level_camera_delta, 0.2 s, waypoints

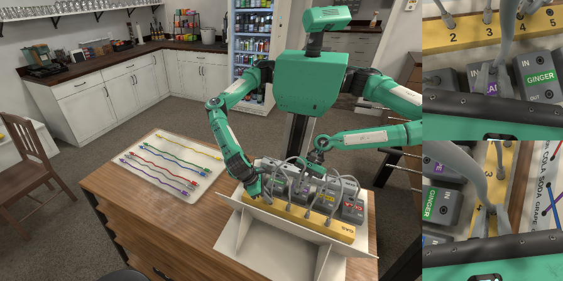R 196 691 569, 60 79 -10, -17 0 -99, 14. L 331 693 620, -47 79 -40, -64 1 76, 14. Base. Camera 775, -3 57 82, 100 5 0

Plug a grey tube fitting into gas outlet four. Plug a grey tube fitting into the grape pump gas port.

R499521501501500503486 L501521500501500498486 B500501500
